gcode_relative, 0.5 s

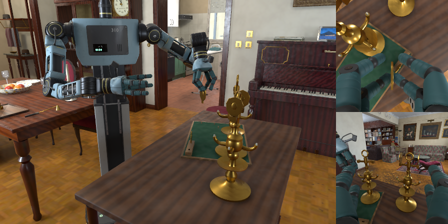R 529 116 379, 32 95 6, 95 -32 0, 112, tips 19 -66 131, 19 66 131, -19 66 131, -19 -66 131. L 418 402 320, 35 4 -94, 11 -99 0, 20, tips 19 18 131, 19 -18 131, -19 -7 129, -19 8 129. Base. Camera 1403 -46 570, -91 25 -32, 27 96 0

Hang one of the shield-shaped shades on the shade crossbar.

T2 G91 G1 X33.9 Y42.4 Z58.2 A-0.2 B0.1 C18.9 S19.0
